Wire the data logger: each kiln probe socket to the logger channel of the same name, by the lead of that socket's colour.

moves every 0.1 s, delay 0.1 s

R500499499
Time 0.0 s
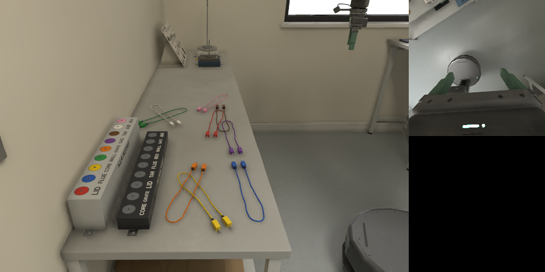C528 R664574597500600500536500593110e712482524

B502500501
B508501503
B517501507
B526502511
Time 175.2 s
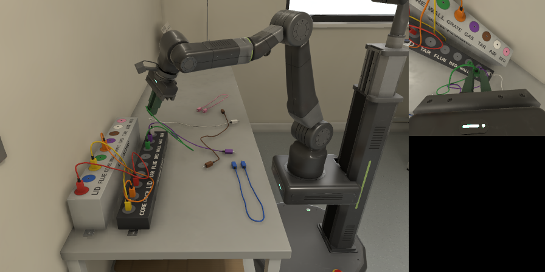C528 R454602475460591512449466579013e565539495

R488500461489511510500
R488499461488511510500
R488499461488511510500
R487499462488511510500
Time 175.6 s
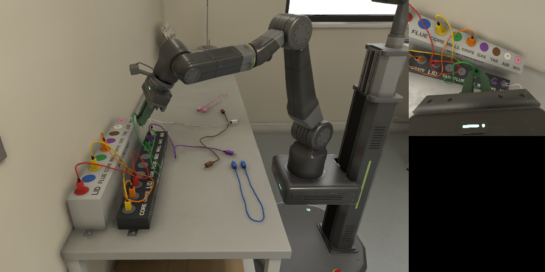C528 R448602458448585505469475592013e564541489

R487500463489511510500
R486500465489510510500
R481502472488510510500
R474504481488510509500
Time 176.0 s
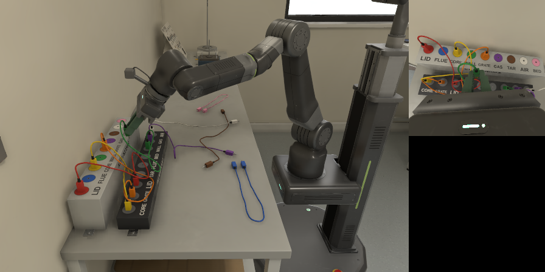C528 R441603442437577501487487598013e561544482

R467509491491509508500
R464511498493507506500
R469514501495504504500
R478515501
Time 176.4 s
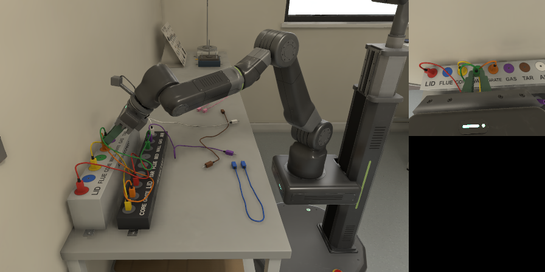C528 R427607438430571500500500600013e552550477

R488512501
R494508501
hold
hold
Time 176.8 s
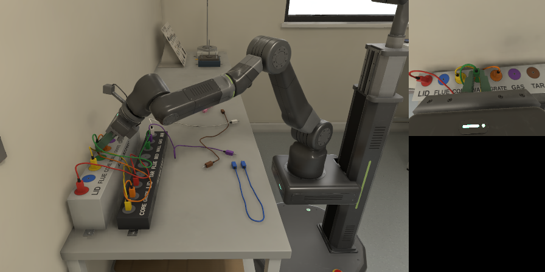C528 R422612438429570500500500600013e546555475

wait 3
R501499502
R501499503
hold
hold
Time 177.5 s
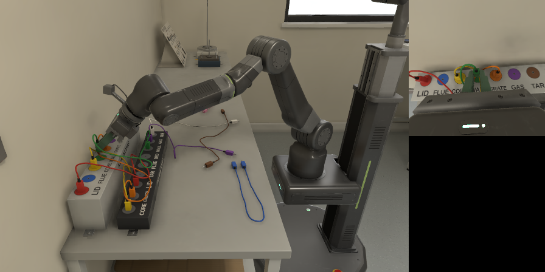C528 R422612439429570500500500600013e546555476

hold
R505499500
R509499500500500501500
R512499500
R512501500500500501500
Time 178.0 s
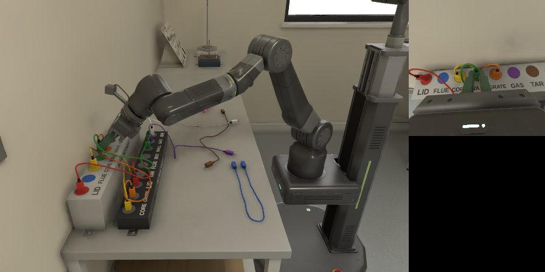C528 R424612438429570500500500600013e547554476

R507502501
R500504501
R493503501
R490500501
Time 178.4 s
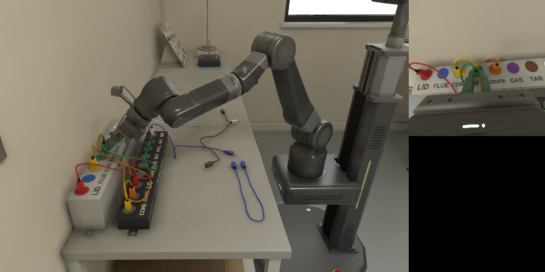C528 R426614438428569500500500600013e549552476

R491499502
R494498502
R497499501
hold
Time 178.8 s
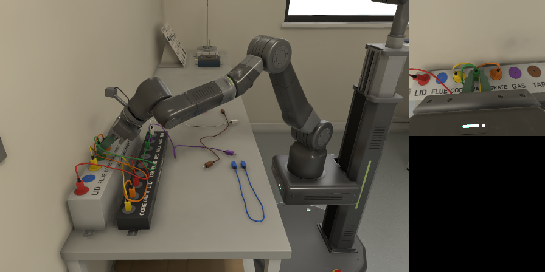C528 R422614439428569500500500600013e546555476

hold
hold
hold
R507498500
R512498499
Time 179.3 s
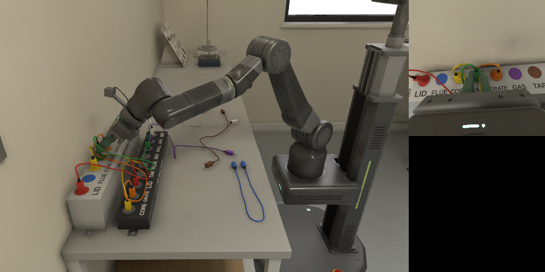C528 R422614438428569500500500600013e546555475

R516498498
R517499498
R517499498
R515500499
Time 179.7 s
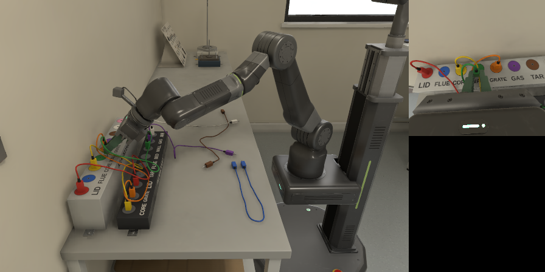C528 R428614437428569500500500600013e550552476

R509499500
hold
hold
R495499500
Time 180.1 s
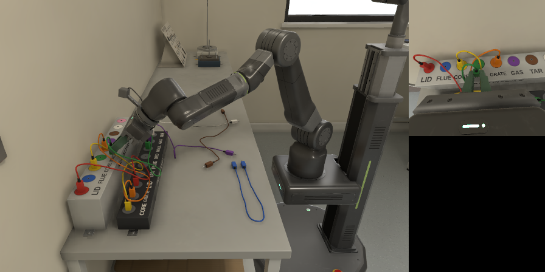C528 R431614437428569500500500600013e553550477

R491499500
R487500500
R486499501501500501500
R486499502
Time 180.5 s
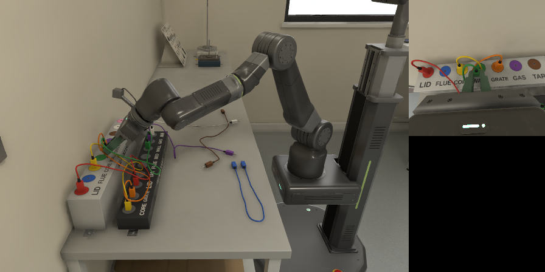C528 R427614437428569500500500600013e550552476

R488499504
R492498506
R496498506
R498498504
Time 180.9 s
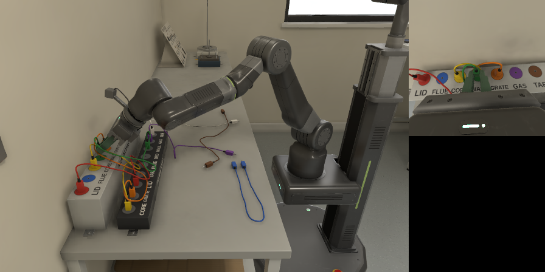C528 R422614438428569501500499600013e546555475

hold
hold
hold
R501501501499500500500
R501503501
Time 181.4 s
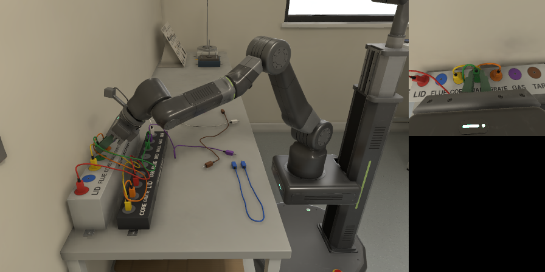C528 R422614438428569501500499600013e546555475

R501504502499500500500
R501504501
R500503501
R500502501
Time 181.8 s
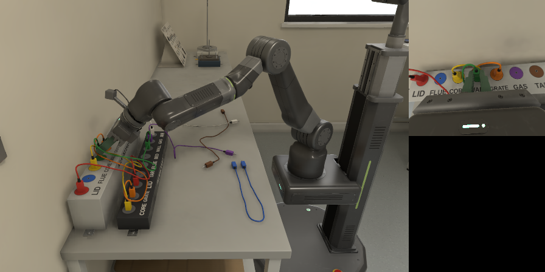C528 R422616439428569500500501600013e546555475

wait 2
R500506501500500499500
R499511501500500498500
R499514501500500498500
R498515501500500498500
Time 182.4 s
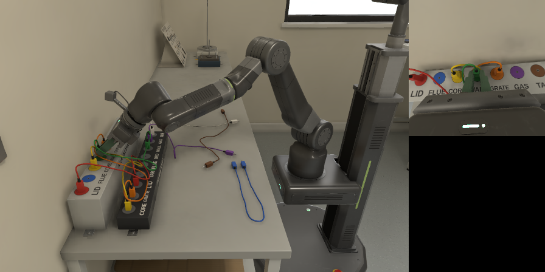C528 R422617439428570500500501600013e545556475

R498515501
hold
R498512501
R498511501
R499505501500500499500
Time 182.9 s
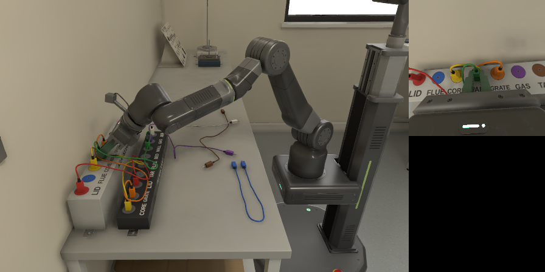C528 R422618439428570499500501600013e545556475

R500498501500500500500
R501497501
R501497501500500501500
hold
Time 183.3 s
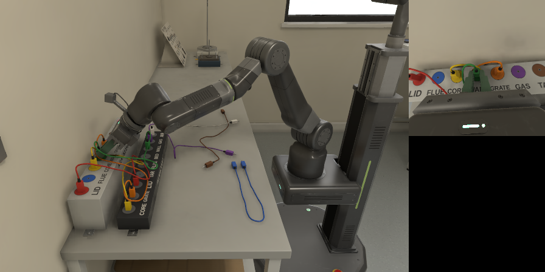C528 R422618439428570499500501600013e545556475

hold
R501497501500500501510
R501497501500500501509
hold
R501498501
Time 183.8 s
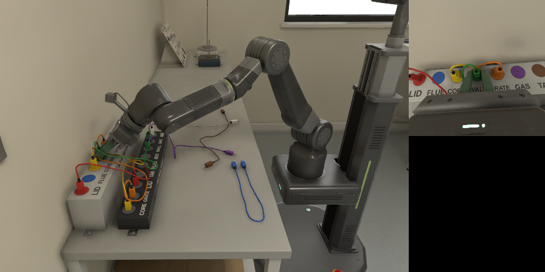C528 R422617439428569499500501600023e545555475

R501499501
R505494501
R511487501
R521479503500500498500
R529475507501500496500
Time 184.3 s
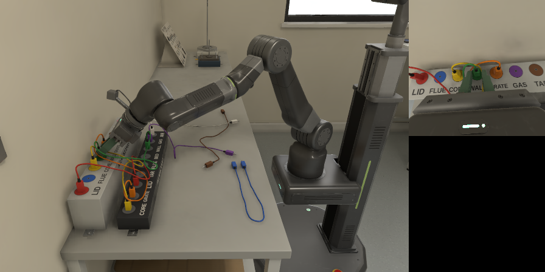C528 R424615439428569499500501600022e547554476

R535477515502499492500
R538484523503497488500
R539494532503496484500
R538501538504496482500
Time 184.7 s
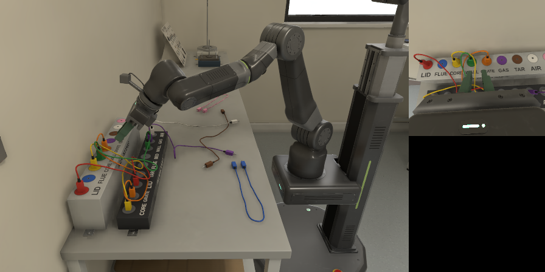C528 R438606444436576500498498600022e558545482

R536507542504497481500
R535510542504497481500
R535511543504496481500
R536510544504496481500
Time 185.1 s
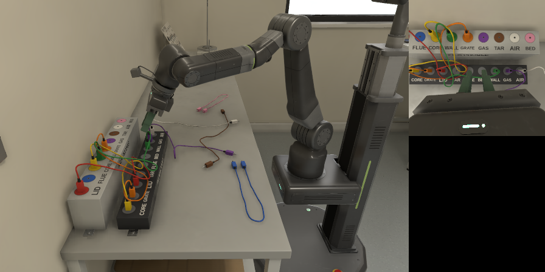C528 R453608461458591502491494599022e564540490

R536509544505496481500
R535509544505496481500
R535510544504496481500
R535510544504496481500
